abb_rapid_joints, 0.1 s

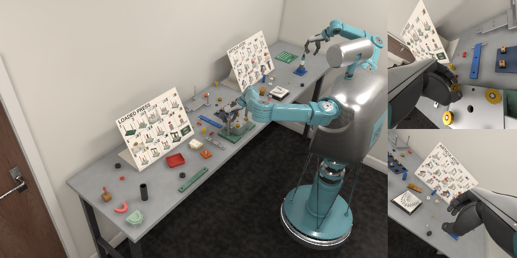R joints 134 81 -94 124 87 -85 43, 432 -350 297, 0 0 -100, 100 0 0, 29, tips 15 25 124, 23 69 125, 7 69 125. L joints 109 50 -114 104 56 -81 107, 553 324 89, 0 0 -100, -69 -72 0, 21, tips 18 -30 123, 23 -66 124, 6 -66 124. Torso joints 286. Base. Camera -367 1674 1388, 51 -57 -64, -75 -66 0
T_ROB_R: MoveAbsJ [133.5,80.8,-94.0,123.6,86.6,-85.3,42.9], vmax, fine, tool0;
T_ROB_R: g_MoveTo 29.1;
T_ROB_R: Set_thumb [14.9,24.6,124.2];
T_ROB_R: Set_index [23.4,68.9,125.1];
T_ROB_R: Set_middle [6.6,68.7,125.4];
T_ROB_L: MoveAbsJ [109.0,49.8,-114.1,104.2,56.0,-81.4,107.1], vmax, fine, tool0;
T_ROB_L: g_MoveTo 20.8;
T_ROB_L: Set_thumb [17.5,-30.2,123.4];
T_ROB_L: Set_index [23.1,-65.6,124.5];
T_ROB_L: Set_middle [5.9,-66.4,124.1];
Set_torso [286.4];
Set_base [0.0,0.0,0.0];

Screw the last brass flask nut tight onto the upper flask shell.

T_ROB_R: MoveAbsJ [132.8,80.9,-94.6,123.8,85.9,-84.5,43.0], vmax, fine, tool0;
T_ROB_R: g_MoveTo 29.0;
T_ROB_R: Set_thumb [15.0,25.4,124.5];
T_ROB_R: Set_index [23.4,68.9,125.0];
T_ROB_R: Set_middle [6.6,68.8,125.4];
T_ROB_L: MoveAbsJ [104.8,40.2,-110.5,91.9,64.6,-95.7,126.1], vmax, fine, tool0;
T_ROB_L: g_MoveTo 18.9;
T_ROB_L: Set_thumb [17.9,-31.0,123.2];
T_ROB_L: Set_index [23.4,-64.3,124.2];
T_ROB_L: Set_middle [5.9,-65.0,124.2];
Set_torso [291.1];
Set_base [0.0,0.2,0.0];
